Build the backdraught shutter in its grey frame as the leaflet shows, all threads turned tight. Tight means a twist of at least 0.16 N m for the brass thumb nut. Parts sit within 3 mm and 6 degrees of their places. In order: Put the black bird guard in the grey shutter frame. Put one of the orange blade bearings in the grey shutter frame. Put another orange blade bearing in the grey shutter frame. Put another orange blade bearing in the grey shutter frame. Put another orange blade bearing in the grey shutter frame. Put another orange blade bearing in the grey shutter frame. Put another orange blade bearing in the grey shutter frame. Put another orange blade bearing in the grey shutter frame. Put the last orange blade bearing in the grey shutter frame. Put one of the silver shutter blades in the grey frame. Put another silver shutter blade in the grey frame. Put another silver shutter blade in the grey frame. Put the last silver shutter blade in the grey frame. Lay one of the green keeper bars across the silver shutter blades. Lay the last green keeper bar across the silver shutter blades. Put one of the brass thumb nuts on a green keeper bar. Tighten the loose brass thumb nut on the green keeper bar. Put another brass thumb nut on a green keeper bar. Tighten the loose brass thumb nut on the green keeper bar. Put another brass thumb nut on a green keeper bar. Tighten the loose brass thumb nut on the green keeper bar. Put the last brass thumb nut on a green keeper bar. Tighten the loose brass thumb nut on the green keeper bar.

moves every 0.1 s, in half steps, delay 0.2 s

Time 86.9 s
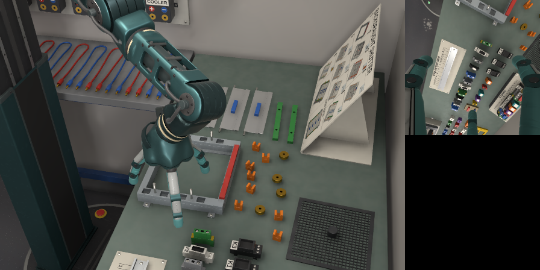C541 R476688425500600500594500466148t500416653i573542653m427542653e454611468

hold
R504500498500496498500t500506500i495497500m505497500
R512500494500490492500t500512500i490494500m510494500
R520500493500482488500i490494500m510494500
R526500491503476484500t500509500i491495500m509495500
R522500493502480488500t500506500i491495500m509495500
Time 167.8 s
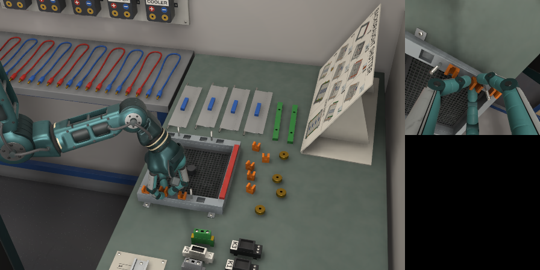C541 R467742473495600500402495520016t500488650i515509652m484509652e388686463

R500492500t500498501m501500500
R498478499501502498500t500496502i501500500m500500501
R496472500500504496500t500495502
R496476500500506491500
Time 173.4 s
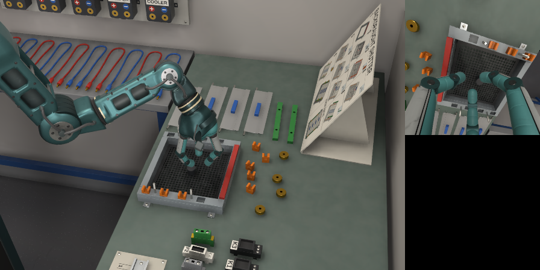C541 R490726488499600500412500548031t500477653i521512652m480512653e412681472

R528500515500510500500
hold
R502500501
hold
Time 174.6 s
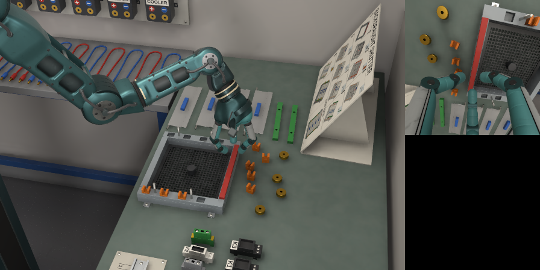C541 R513726497500600500416500555031t500477653i521512653m479512653e436674480

B514500502
R483490498
hold
hold
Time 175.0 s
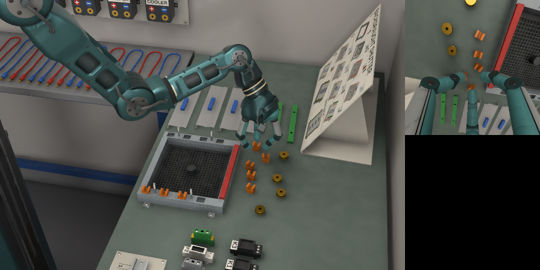C541 R525727501499600500415499553031t500477653i521512653m479512653e450674483

hold
hold
hold
hold
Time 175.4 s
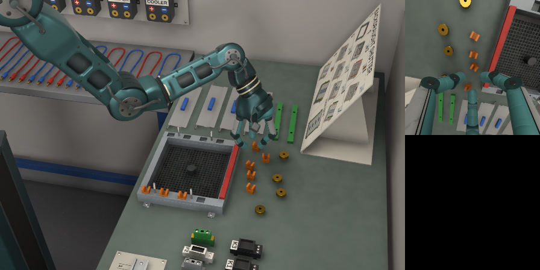C541 R523726500500600500415500553031t500477653i521512653m479512653e449674483

hold
hold
R500518500
R499538502
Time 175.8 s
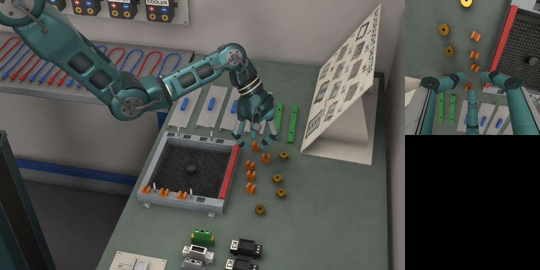C541 R523726500500600500415500553031t500477653i521512653m479512653e449674483

R497556501500498500500
R495564502
R496564500
R497556501
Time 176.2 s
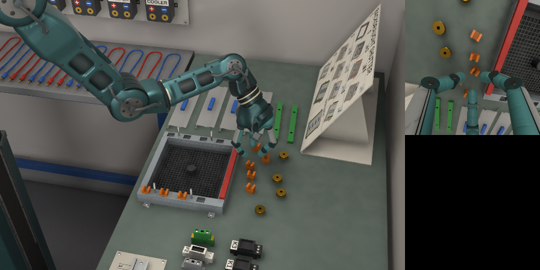C541 R523735501499600500415499553031t500477653i521512653m479512653e448674482

R500542500501500498500
R502530501
R502516501
hold
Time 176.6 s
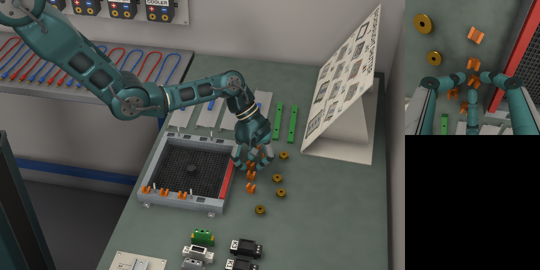C541 R522746501500600500415500552031t500477653i521512653m479512653e449674483

hold
R498498499
hold
Rt500503500i498499500m503498500
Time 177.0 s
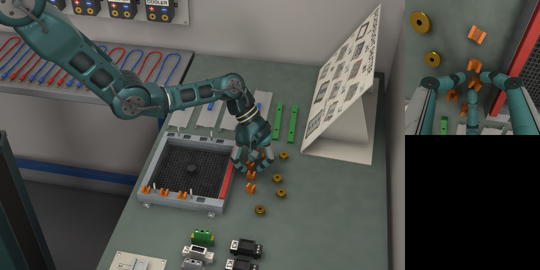C541 R522748501500600500415500553031t500477653i521512653m479512653e449673483

Rt500509500i493496500m508495500
Rt500507500i494496500m506497499
Rt500504498i494497498m506496497
Rt500502500i498499500m503498500
Rt500501499i498499499m502499499
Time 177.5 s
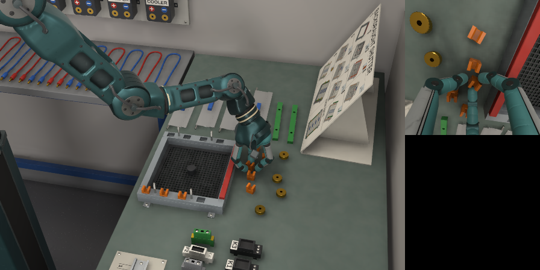C541 R522748501500600500415500553019t500483653i516509653m485509653e449674483

Rt500505499i494496498m506497498
Rt500506497i491495495m509495495
hold
hold
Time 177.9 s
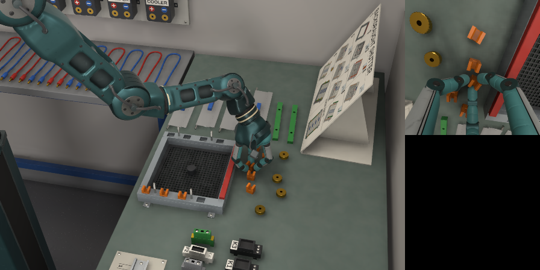C541 R522747501500600500415500553016t500485652i516509653m486508652e449674483

R500496500t500503499
R500478500
R500456500
R497428501
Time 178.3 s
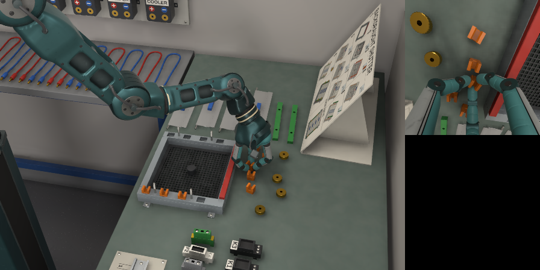C541 R522747501500600500415500553013t500488651i515508652m486508652e449674483

R490412506500498500500
R462428525500492500500
R433456542499488502500
R416480553499486502500
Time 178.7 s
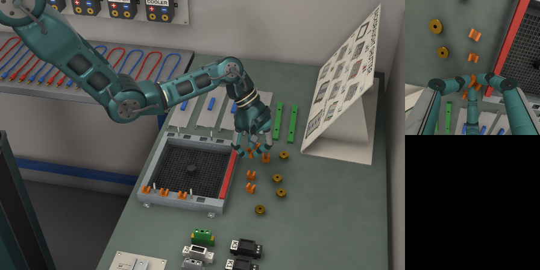C541 R522733501501600500415500552013t500488651i515508652m486508652e446675482

R412494558499482502500
R410502557499480502500
R410502557502480501500
R413502554502480501500
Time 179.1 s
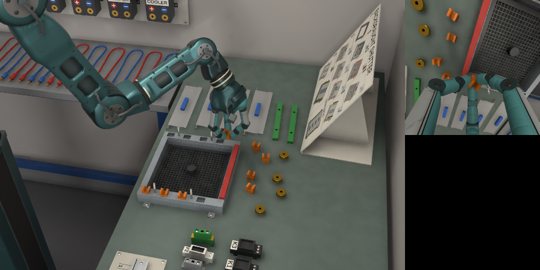C541 R505727512500600500409500542013t500488651i515508652m486508652e435680482

R420500551502480501500i492496497
R436500541499482502500i492496497
R456500529499488502500i492496497
R479502514501494503500i491496496
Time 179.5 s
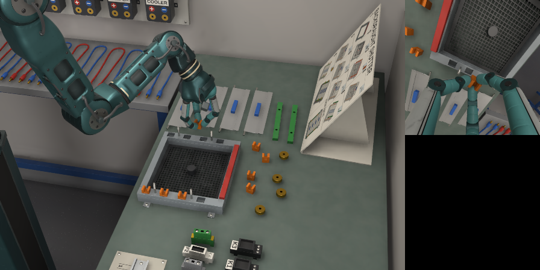C541 R486727524501600500404501528013t500488651i515508652m486508652e425683481

Ri491496496
Ri491496496
Ri491496496m509496496
R500502500i491496496m509496496
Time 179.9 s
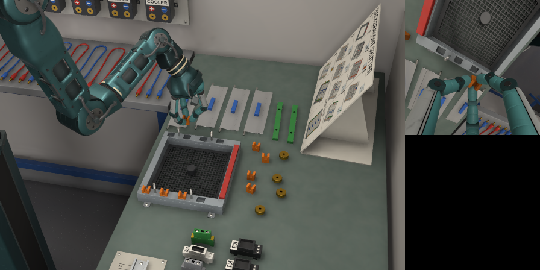C541 R480727528500600500403500522013t500488651i515508652m487508652e423683481

R497516501497500501500i491496496m509496496
R496530503495500502500i491496496m509496496
R499540502496500503500i491496496m509496496
R501542503i491496496m509496496
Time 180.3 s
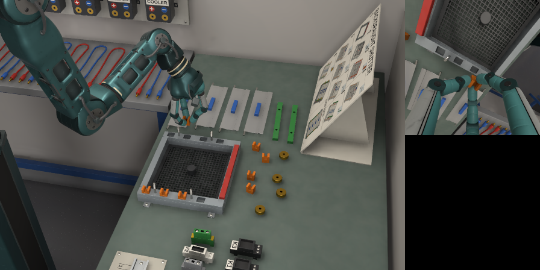C541 R480729528499600499403499522013t500488651i515508652m487508652e423683481

R500538500i491496496m509496496
R498530499i491497496m509496496
R498518499i491497496m509497496
R500506500i491497496m509497496
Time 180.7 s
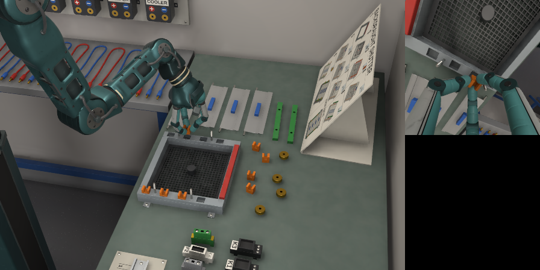C541 R480737528498600498403499522013t500488651i515508652m487508652e423683481

Ri491497496m509497496
Ri491497496m509497496
Ri491497496m509497496
R500504500i491497496m509497496
R500508500i491497496m509497496
